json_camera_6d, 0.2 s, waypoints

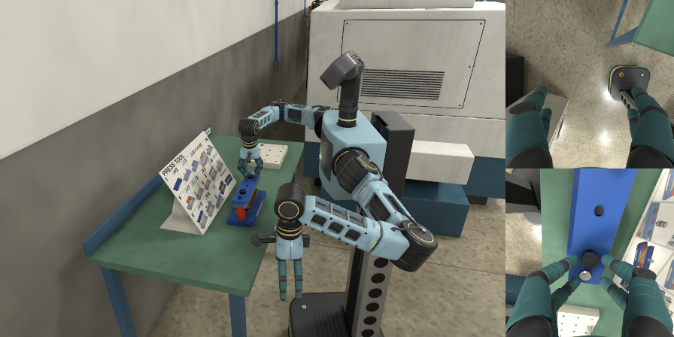R -9 15 1533, 3 83 55, -100 0 6, 30, tips 18 -23 131, 19 23 131, -19 22 131, -19 -22 131. L 89 268 888, 3 88 47, -1 -47 88, 112, tips 19 66 131, 19 -66 131, -19 -66 131, -19 66 131. Base. Camera 1738, -3 -88 -47
{"right": {"position": [-0.009, 0.015, 1.533], "rotation": [-0.045, 0.555, -0.830, -0.998, 0.002, 0.056], "gripper": 0.030, "thumb": [0.018, -0.023, 0.131], "index": [0.019, 0.023, 0.131], "middle": [-0.019, 0.022, 0.131], "ring": [-0.019, -0.022, 0.131]}, "left": {"position": [0.089, 0.268, 0.888], "rotation": [-1.000, 0.031, 0.003, -0.012, -0.471, 0.882], "gripper": 0.112, "thumb": [0.019, 0.066, 0.131], "index": [0.019, -0.066, 0.131], "middle": [-0.019, -0.066, 0.131], "ring": [-0.019, 0.066, 0.131]}, "base": [0.000, 0.000, 0.000]}

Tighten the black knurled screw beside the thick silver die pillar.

{"right": {"position": [-0.019, 0.018, 1.531], "rotation": [0.569, 0.463, -0.679, -0.822, 0.286, -0.493], "gripper": 0.030, "thumb": [0.018, -0.023, 0.131], "index": [0.019, 0.024, 0.131], "middle": [-0.019, 0.022, 0.131], "ring": [-0.019, -0.022, 0.131]}, "left": {"position": [0.089, 0.268, 0.888], "rotation": [-1.000, 0.031, 0.003, -0.012, -0.471, 0.882], "gripper": 0.112, "thumb": [0.019, 0.066, 0.131], "index": [0.019, -0.066, 0.131], "middle": [-0.019, -0.066, 0.131], "ring": [-0.019, 0.066, 0.131]}, "base": [0.000, 0.000, 0.000]}
